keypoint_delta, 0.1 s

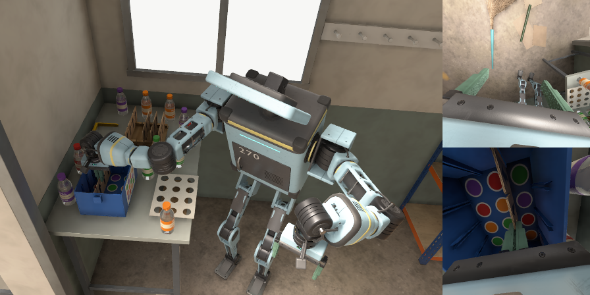R -444 1159 1064, 1 100 0, -100 1 3, 2. L 266 878 523, 0 100 0, -85 0 52, 110. Base. Camera 1255, 5 66 75, 100 -7 0

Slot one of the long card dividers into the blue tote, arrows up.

R501505500504500499495500499 L500500500 B500500500
